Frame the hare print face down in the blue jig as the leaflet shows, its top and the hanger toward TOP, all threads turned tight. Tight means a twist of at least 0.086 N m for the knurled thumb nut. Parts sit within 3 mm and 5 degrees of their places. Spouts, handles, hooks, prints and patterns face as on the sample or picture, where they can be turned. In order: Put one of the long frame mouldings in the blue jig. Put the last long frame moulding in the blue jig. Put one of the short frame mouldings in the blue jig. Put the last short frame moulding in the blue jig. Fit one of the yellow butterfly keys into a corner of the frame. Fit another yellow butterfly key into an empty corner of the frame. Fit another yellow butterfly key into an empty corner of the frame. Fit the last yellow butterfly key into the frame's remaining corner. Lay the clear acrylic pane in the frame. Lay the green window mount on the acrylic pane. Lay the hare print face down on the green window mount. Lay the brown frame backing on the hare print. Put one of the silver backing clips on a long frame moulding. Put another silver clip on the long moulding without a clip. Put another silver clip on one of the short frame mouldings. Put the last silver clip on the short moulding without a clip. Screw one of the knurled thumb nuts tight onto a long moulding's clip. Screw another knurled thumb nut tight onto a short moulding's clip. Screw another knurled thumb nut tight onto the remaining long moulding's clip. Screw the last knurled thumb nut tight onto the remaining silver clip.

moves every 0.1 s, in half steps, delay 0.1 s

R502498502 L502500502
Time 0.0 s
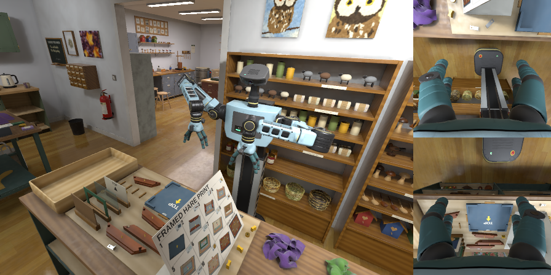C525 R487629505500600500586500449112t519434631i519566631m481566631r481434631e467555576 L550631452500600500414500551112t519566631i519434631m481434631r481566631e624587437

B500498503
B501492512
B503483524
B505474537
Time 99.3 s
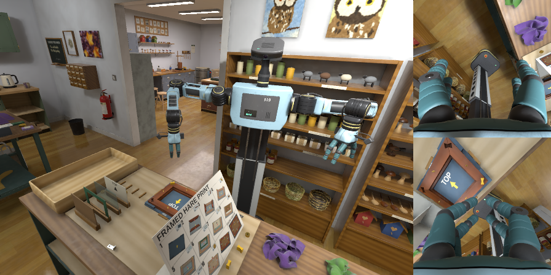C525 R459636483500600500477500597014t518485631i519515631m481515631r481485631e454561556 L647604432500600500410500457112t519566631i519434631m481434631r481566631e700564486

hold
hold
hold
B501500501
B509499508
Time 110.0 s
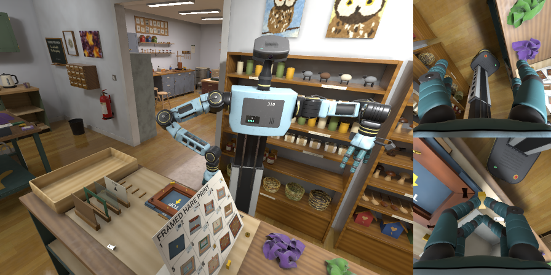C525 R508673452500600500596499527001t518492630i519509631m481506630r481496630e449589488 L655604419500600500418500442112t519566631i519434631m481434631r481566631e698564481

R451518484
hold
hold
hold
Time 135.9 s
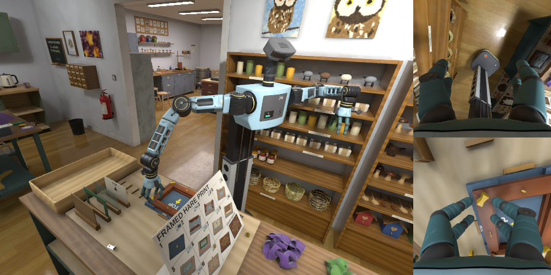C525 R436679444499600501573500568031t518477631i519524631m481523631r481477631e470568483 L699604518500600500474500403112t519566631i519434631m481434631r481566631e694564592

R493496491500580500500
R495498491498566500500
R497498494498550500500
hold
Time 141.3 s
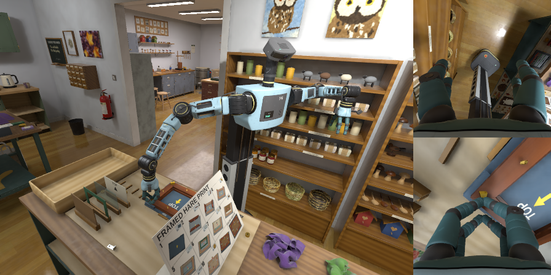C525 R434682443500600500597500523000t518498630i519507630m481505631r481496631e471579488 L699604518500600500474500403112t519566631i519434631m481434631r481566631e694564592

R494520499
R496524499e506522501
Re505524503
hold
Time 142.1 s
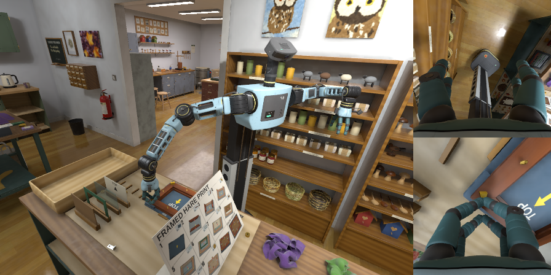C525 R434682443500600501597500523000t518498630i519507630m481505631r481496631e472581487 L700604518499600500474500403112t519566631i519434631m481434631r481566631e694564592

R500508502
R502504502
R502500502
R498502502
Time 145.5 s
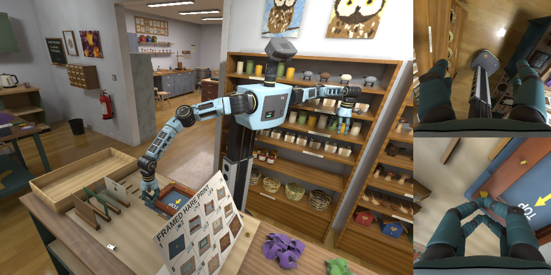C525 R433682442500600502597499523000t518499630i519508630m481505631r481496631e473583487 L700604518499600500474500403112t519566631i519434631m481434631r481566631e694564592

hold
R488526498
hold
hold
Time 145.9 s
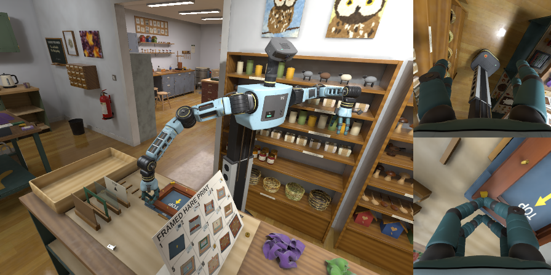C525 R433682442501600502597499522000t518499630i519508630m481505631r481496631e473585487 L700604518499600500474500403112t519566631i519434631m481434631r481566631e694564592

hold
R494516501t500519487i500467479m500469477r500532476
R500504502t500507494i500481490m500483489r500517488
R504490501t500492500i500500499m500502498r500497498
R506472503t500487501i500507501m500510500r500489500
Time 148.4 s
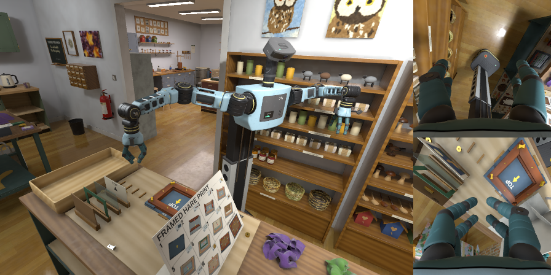C525 R423618438500600500597500523014t518485631i519515631m481515631r481485631e471554496 L699604518500600500474500403112t519566631i519434631m481434631r481566631e694564592

B493495500
B486488500
B478481500
B470476500
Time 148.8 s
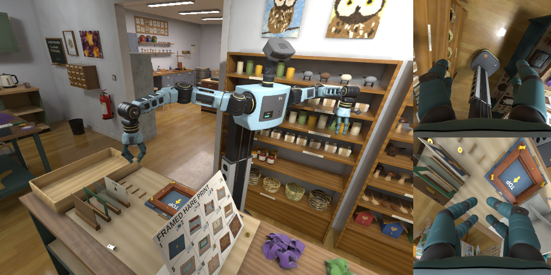C525 R421617438500600500597500523014t518485631i519515631m481515631r481485631e468554497 L697604518499600500474500403112t519566631i519434631m481434631r481566631e691564593

B463471500
B458466500
B453461499
B449458499
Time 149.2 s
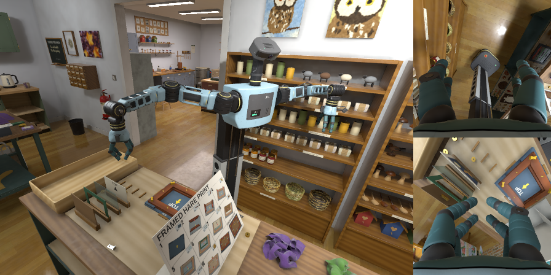C525 R402618445500600500597500523014t518485631i519515631m481515631r481485631e451554503 L679604525500600500474500403112t519566631i519434631m481434631r481566631e673565599

B446456500
B444455500
B443454500
B443454499
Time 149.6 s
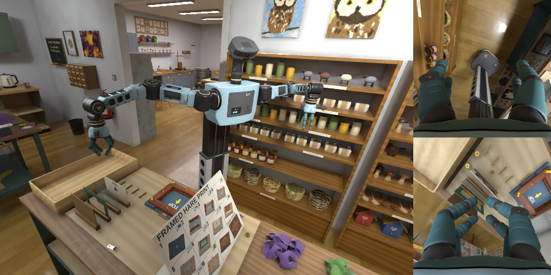C525 R376618453500600500597500523014t518485631i519515631m481515631r481485631e424554511 L652604533500600500474500404112t519566631i519434631m481434631r481566631e647564608

B444455500
B447457500
B451460500
B456464499
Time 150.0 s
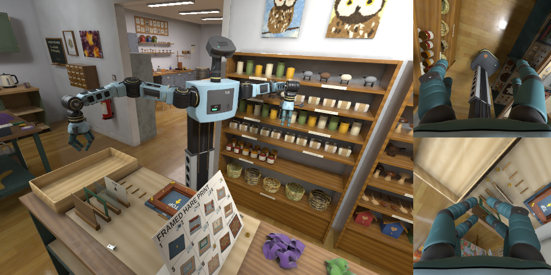C525 R347618463500600500597500523014t518485631i519515631m481515631r481485631e396554521 L624603542500600500474500404112t519566631i519434631m481434631r481566631e619564617

B461469500
B467474500
B474479500
B482485500
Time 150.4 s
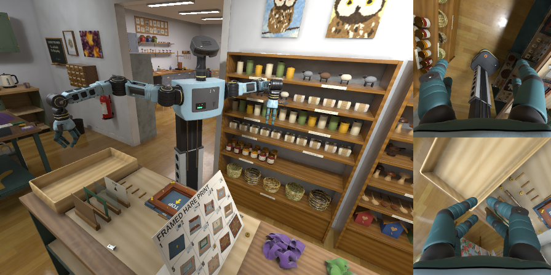C525 R327618470500600500597500523014t518485631i519515631m481515631r481485631e376554528 L603603549500600500474500404112t519566631i519434631m481434631r481566631e599565624

B490492500
hold
hold
hold
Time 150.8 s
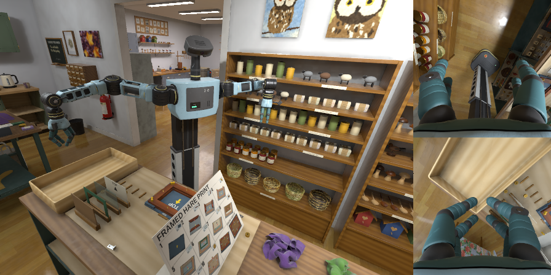C525 R320618472501600500597500523014t518485631i519515631m481515631r481485631e370554530 L597603551500600500474500404112t519566631i519434631m481434631r481566631e593564625

hold
hold
hold
R498502500 L498502500
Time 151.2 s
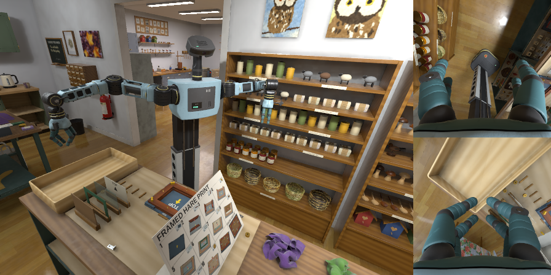C525 R322618471500600500597500523014t518485631i519515631m481515631r481485631e370554529 L598604551500600500474500404112t519566631i519434631m481434631r481566631e593564625

R502510500e500510500 L502512500e500510500
R504522499e500524500 L504526501e500524500
R502538502e500540500 L504540501e500540500
R502552502e500552500 L502554502e498550502
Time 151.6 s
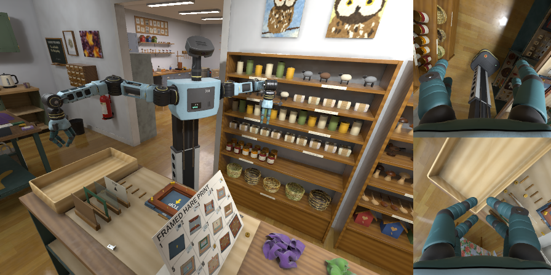C525 R321619471500600500597500523014t518485631i519515631m481515631r481485631e370556529 L598605551500600500474500404112t519566631i519434631m481434631r481566631e593566625

R500566502e500560500 L500566502e498558502
R500568500e500562500 L500568500e498560502
R500564500e500560500 L500564500e500560500
R500556500e500556500 L502558500e500556500
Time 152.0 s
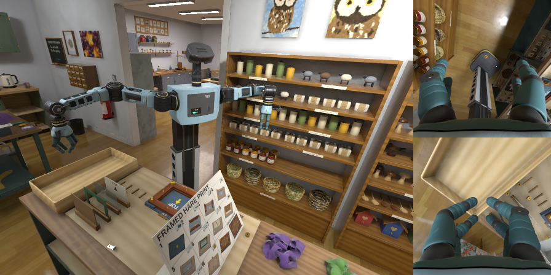C525 R321629472500600500597500523014t518485631i519515631m481515631r481485631e370565529 L598615551500600500474500404112t519566631i519434631m481434631r481566631e593574626

R502550500e500554500 L502554500e500554500
R502550502e500554500 L500552502e500554500
R502554502e500556500 L500556502e500556500
R500558502e500558500 L500560502e500560500
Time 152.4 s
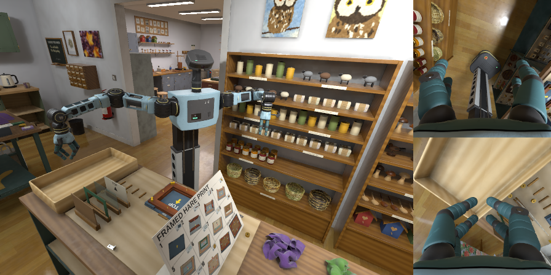C525 R321638471500600500597500523014t518485631i519515631m481515631r481485631e370574529 L598624551500600500474500404112t519566631i519434631m481434631r481566631e593584626

R500560500e500560500 L502560500e500560500
R500556500e500558500 L502556500e500558500
R502554500e500556500 L502554500e500556500
R502552500e500556500 L500554502e500556500
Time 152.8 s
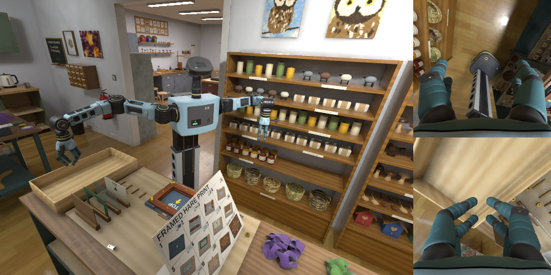C525 R321647471500600500597500523014t518485631i519515631m481515631r481485631e370584529 L598633551500600500474500404112t519566631i519434631m481434631r481566631e593593626

R500548502e500554500 L500550502e500556498
R500536502e500546500 L500538502e502550498
R500522502 L500522500e502532498
hold
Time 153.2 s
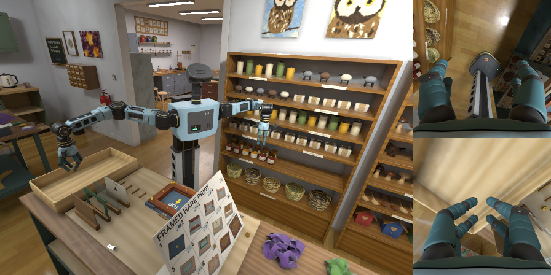C525 R321656471500600500597500523014t518485631i519515631m481515631r481485631e370592529 L598642551500600500474500404112t519566631i519434631m481434631r481566631e593602626

L502504500
hold
hold
hold
R515496492500488500500t500499500i500502500m500502500r500499500
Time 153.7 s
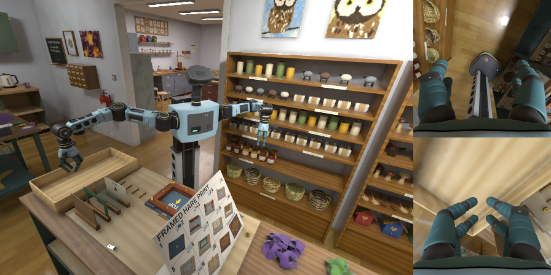C525 R321657472500600500597500523014t518485631i519515631m481515631r481485631e370594530 L598643551500600500474500404112t519566631i519434631m481434631r481566631e593604625

R532492482500474500500
R558486466500454500500t500499500
R578482453500438500500
R597480442500424500500e502494502
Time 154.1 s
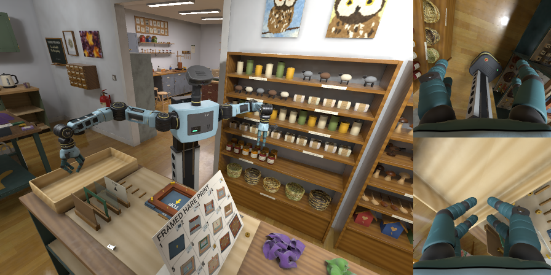C525 R327656468500600500593500538017t518484631i519517631m481516631r481484631e370593530 L598643551500600500474500404112t519566631i519434631m481434631r481566631e593604625

R607480437500416500500
R610480437500412498500
R612482436500410498500
R614486436500410498500
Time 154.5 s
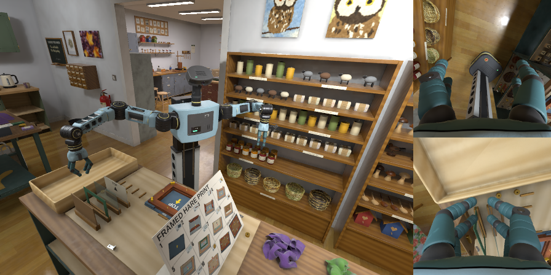C525 R344653458500600500565500576017t518484631i519517631m481517631r481484631e371592529 L598643551500600500474500404112t519566631i519434631m481434631r481566631e593604625

R615488438500410498500e495510464
R615490438500410498500
R615492438500412498500
R615496440500412498500
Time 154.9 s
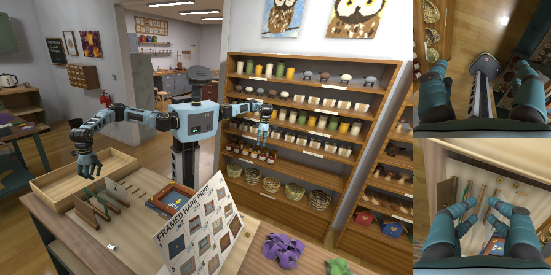C525 R360651449500600501526500597017t518484631i519517631m481517631r481484631e370592524 L598643551500600500474500404112t519566631i519434631m481434631r481566631e593604625

R615500440500412498500
R617502442498412498500
R617504442498412498500e507520430
R617508444498412500500e512526422
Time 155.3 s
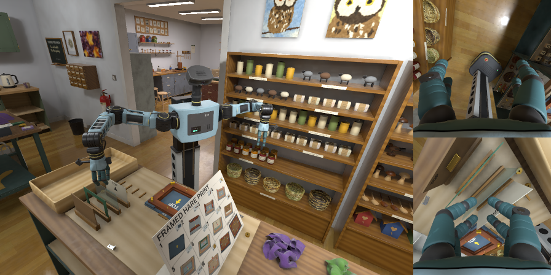C525 R381651437500600501470499595017t518484631i519517631m481517631r481484631e370593514 L598643551500600500474500404112t519566631i519434631m481434631r481566631e593604625

R616510446500410500500
R616512446500410500500
R616516448500412498500
R616518448498412498500
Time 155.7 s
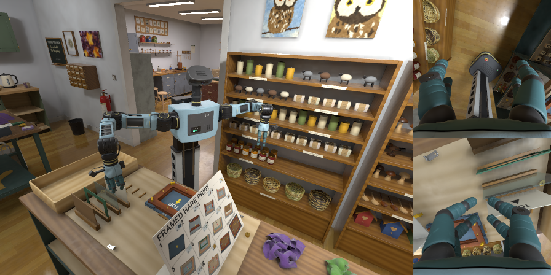C525 R401653428499600501427499568017t518484631i519517631m481517631r481484631e373597500 L598643551500600500474500404112t519566631i519434631m481434631r481566631e593604625

R616524450498412498500
R616526450498412498500
R617530452500412498500
R615532454500412498500
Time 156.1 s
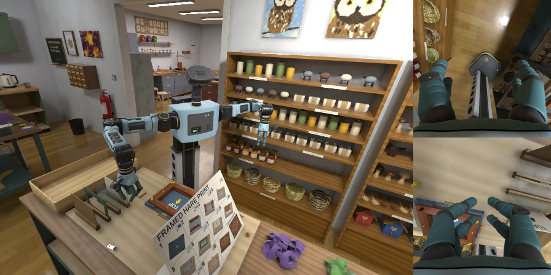C525 R420657419500600501403499524017t518484631i519517631m481517631r481484631e379602486 L598643551500600500474500404112t519566631i519434631m481434631r481566631e593604625

R615536456500410498500
R613540456498410500500
R613544456498412500500
R611548457498412500500
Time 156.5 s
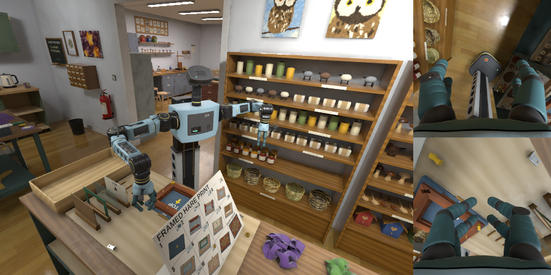C525 R436662412500600501402500480017t518484631i519517631m481517631r481484631e390608472 L598643551500600500474500404112t519566631i519434631m481434631r481566631e593604626

R607552459498412498500e589530442
R602554462498414498500e590528449
R592552463498420498500e587522458
R575544470498436498500
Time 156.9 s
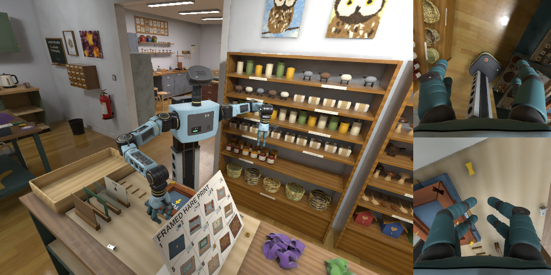C525 R456672404500600501428501431017t518484631i519517631m481517631r481484631e404613462 L598644551500600500474500404112t519566631i519434631m481434631r481566631e593604626

R553534477498454498500
R529520488498474498500
R510510497498488500500
R500502500
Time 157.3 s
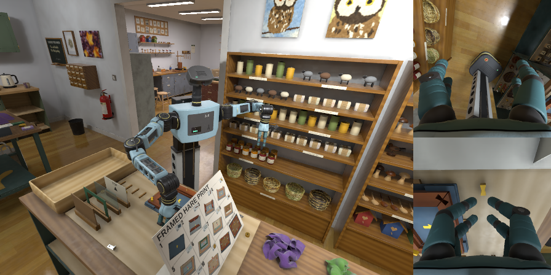C525 R466677400500600501448501415017t518484631i519517631m481517631r481484631e415616458 L598644551500600500474500404112t519566631i519434631m481434631r481566631e593604626

hold
hold
hold
R500512498
R501526496498500498500
